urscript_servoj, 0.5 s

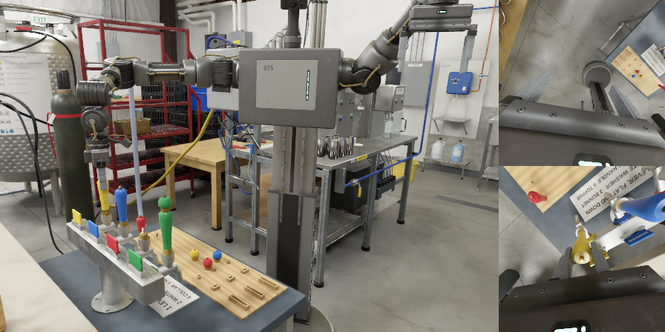R joints 91 62 -106 89 -75 1 163, 490 -508 301, 0 0 -100, 73 69 0, 33. L joints -29 147 38 89 -84 47 125, 493 397 671, 0 0 -100, 0 -100 0, 110. Torso joints 916. Base. Camera 1350 267 655, -92 -30 -26, -31 95 1
servoj([1.5889, 1.0826, -1.8479, 1.5494, -1.3063, 0.0130, 2.8530]) # right
rq_move(179) # right
servoj([-0.5025, 2.5613, 0.6667, 1.5574, -1.4642, 0.8241, 2.1860]) # left
rq_move(0) # left
set_torso([0.916])
set_base([0.000, 0.000, 0.0000])

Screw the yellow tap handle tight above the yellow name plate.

servoj([1.5986, 1.0819, -1.8657, 1.5514, -1.2975, 0.0190, 2.5328]) # right
rq_move(144) # right
